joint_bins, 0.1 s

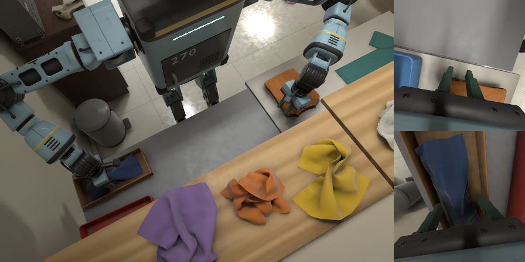R joints 70 96 -102 115 71 -50 -64, 233 -513 66, 0 -1 -100, 100 -1 0, 78. L joints 70 66 -85 120 76 -64 -38, 343 263 107, -1 -26 -97, -100 1 1, 28. Torso joints 499. Base. Camera 610 -234 1045, -35 13 -93, 47 88 -6

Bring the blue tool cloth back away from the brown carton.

127 127 127 127 127 129 129 180 128 128 128 128 128 128 128 65 128 128 128 128
